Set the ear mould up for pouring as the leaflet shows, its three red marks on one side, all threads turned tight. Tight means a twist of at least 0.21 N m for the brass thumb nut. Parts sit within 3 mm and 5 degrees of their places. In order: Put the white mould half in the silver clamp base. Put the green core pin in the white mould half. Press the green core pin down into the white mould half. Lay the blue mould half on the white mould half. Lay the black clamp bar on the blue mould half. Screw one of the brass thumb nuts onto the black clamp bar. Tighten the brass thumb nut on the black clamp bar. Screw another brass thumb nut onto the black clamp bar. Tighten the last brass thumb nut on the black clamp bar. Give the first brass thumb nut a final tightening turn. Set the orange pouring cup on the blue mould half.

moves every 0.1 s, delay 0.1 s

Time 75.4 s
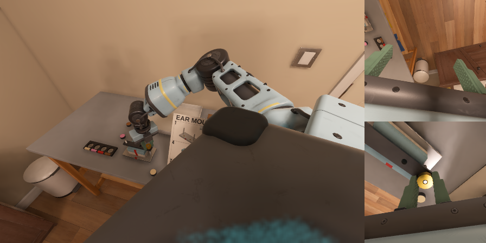C544 R459639350500600500586500551025e525545353 L392540268500600501433501426110e384519199 E453544

R500500499500556500500
R500500499500556500500
R500500499500556500500
R500500499500556500500e498497499
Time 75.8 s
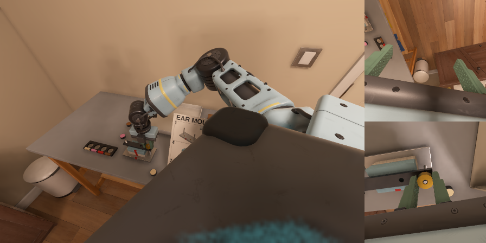C544 R460638349501600500596499470025e525545353 L392539267500600501433501426110e384519199 E453544

R499500499500554500500
R499500499501546500500
R499500499501534500500
R499500499500519500500
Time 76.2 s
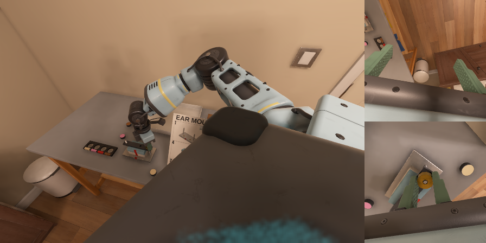C544 R459639350501600500551500414025e525544353 L392540268500600501433501426110e384519199 E453544

hold
hold
R499500500500487501512
R499500499500472501500
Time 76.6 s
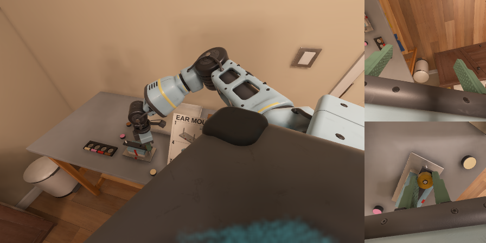C544 R459639350501600500543500410025e525544353 L392540268500600501433501426110e384520199 E453544

R500500500500458500500e499499500
R500500500500449500500
R500500500500445500500
R501500500500445500500
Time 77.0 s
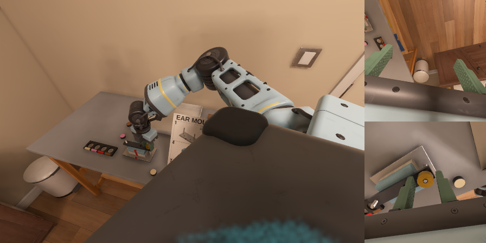C544 R459639349500600500589500455037e525544353 L392540268500600501433501426110e384520199 E453544

R500500501500444500500
R500500501500444500500e499499500
R500500500500444499500
R499500500500444500500
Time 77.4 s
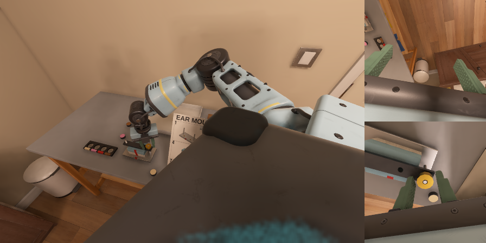C544 R460639349500600500593500536037e526545353 L392540267500600501433501426110e384519199 E453544

R500500500500444500500
R501500500500444500500
R500500500500444500500e499499500
R500500500500444500500
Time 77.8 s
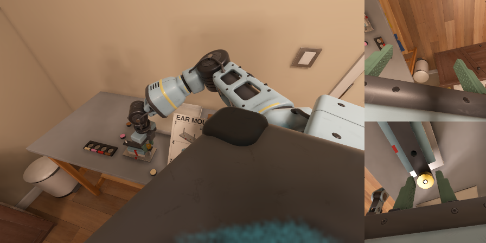C544 R460639349501600500535500594037e526546353 L392539267500600501433501426110e384519199 E453544

R499499500500445500500
R500500500500444500500
R500500500500444500500e499500500
R500500500500444499500
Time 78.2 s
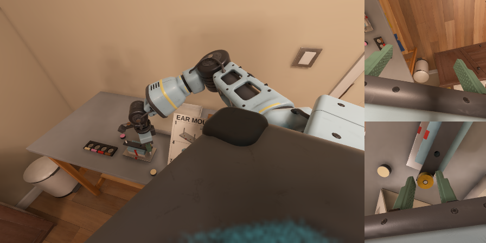C544 R460638349500600500454500589037e526546353 L392539267500600501433501426110e384519199 E453544

R500500500500444499500
R500500500500444500500
R500500500500444500500e500499500
R500500500500444500500
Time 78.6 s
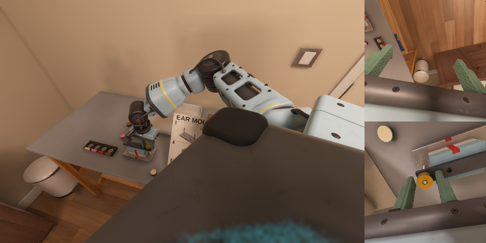C544 R460638349500600501403500525037e527546353 L392539267500600501433501426110e384519199 E453544

R500500500500444499500
R500500500500445499500
R500501500500444499500e500500500
R501501500499445500500
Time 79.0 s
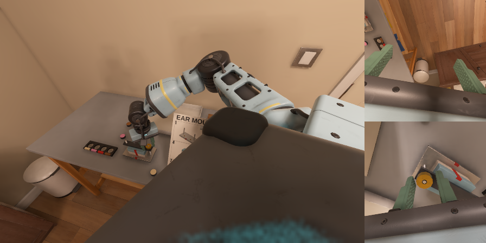C544 R459638349501600501417501445037e526547353 L392539267500600501433501426110e384519199 E453544

R500500500499455500500
R500500501500467500463
R500500500500481500500
hold
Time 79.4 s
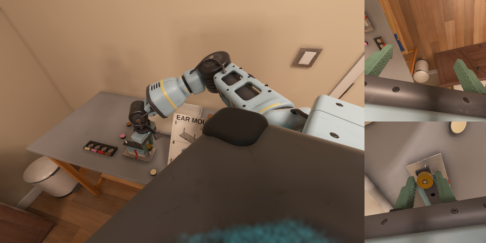C544 R460638349500600500463500407028e527547353 L392539267500600501433501426110e384519199 E453544

hold
R500500500500502500500
R500500500500513500500e497496499
R499500500500526500500
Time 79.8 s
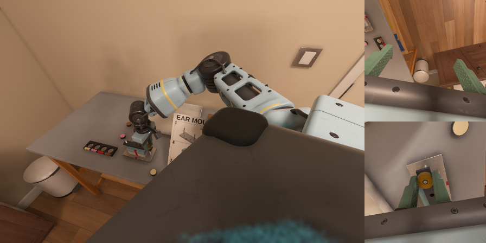C544 R460638349500600500462500407025e527547353 L392539267500600501433501426110e384519199 E453544

R500500500500540500500
R500500500501551500500
R500500500500555500500
R500500500500556500500e499498500
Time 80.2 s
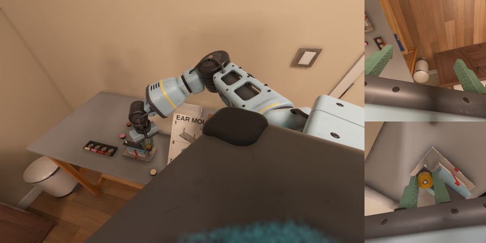C544 R460639349500600500414500448025e526547353 L392540267500600501433501426110e384519199 E453544

R500500500501556500500
R499500500500556500500
R499500500500556500500
R500500500501556500500e499498499
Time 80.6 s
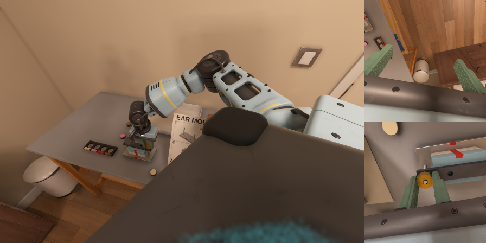C544 R460639349501600500404501529025e526546353 L392539267500600501433501426110e384519199 E453544

R500500500501556500500
R500500500500556500500
R499500500500556501500e499498500
R499500500501556501500
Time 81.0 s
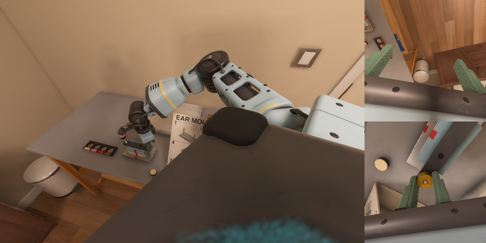C544 R459639350501600500458500591025e526547353 L392540268500600501433501426110e384519199 E453544

R499500500501556501500
R500500500501556501500
R500500500501556500500e499497500
R500500500500556500500
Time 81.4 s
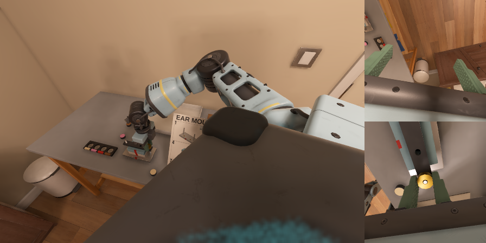C544 R459639349500600500539500592025e526546353 L392540268500600501433501426110e384519199 E453544

R499500500500556500500
R500500500501556500500e498497499
R500500500501556500500
R500500500500556500500
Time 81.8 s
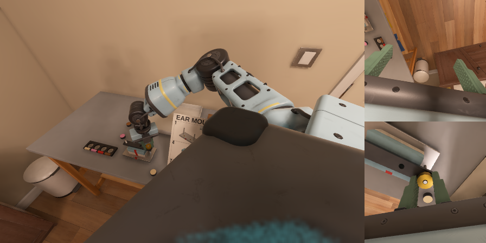C544 R459639349501600500595499532025e525545353 L392539267500600501433501426110e384519199 E453544

R500500500500556500500
R500500500500556500500e498497500
R500500500501556500500
R500500500501554500500
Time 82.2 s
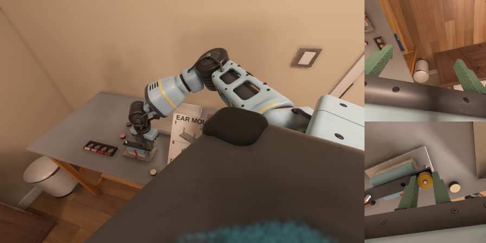C544 R459639349501600500592499460025e525545353 L392540267500600501433501426110e384519199 E453544

R500500500500545500500
R500500500500534501500
R500500500500519500500
hold
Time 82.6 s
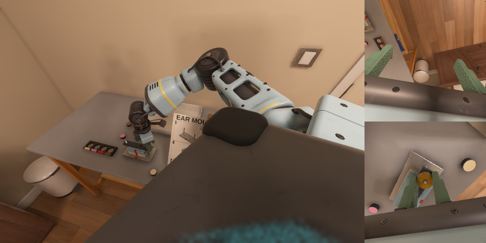C544 R460639349501600500544500410025e525545353 L392539267500600501433501426110e384519199 E453544

R500500500500501500500
hold
hold
R500500500500487500512
R500500500500472500500e499497499
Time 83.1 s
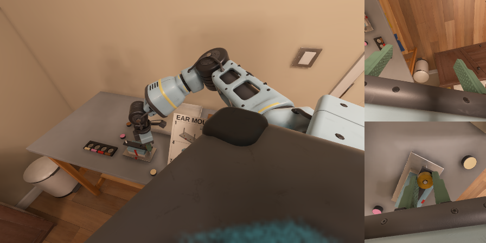C544 R460639349501600500542500409025e525545353 L392539267500600501433501426110e384519199 E453544

R500500500500459500500
R499499500500450500500
R500501499500445500500
R500500500500444500500
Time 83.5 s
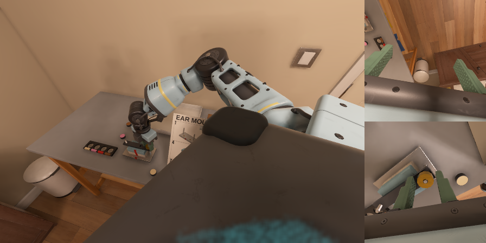C544 R459639350501600500584500446037e525545353 L392540268500600501433501426110e384520199 E453544

R500500500500444500500e500499500
R500500500500444500500
R500499500500444500500
R500500500500444500500
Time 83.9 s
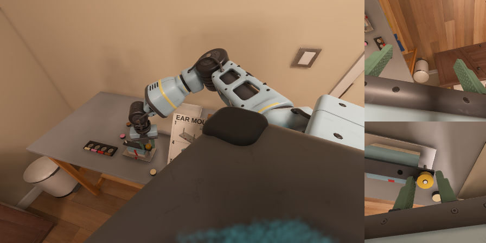C544 R459639349500600500596500527037e525545353 L392540268500600501433501426110e384520199 E453544

R500500500500444500500
R500500500500444500500e499499500
R500500500500444500500
R500500500500444500500
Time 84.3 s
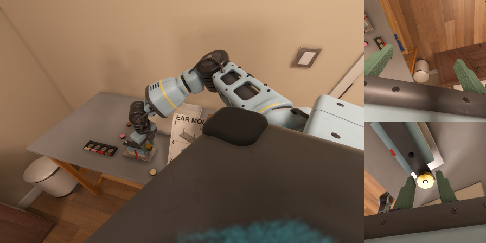C544 R459639349500600500545500590037e526546353 L392540268500600501433501426110e384519199 E453544

R500500500500444499500
R500500500500444500500e499499500
R500500500500445500500
R500500500500444500500
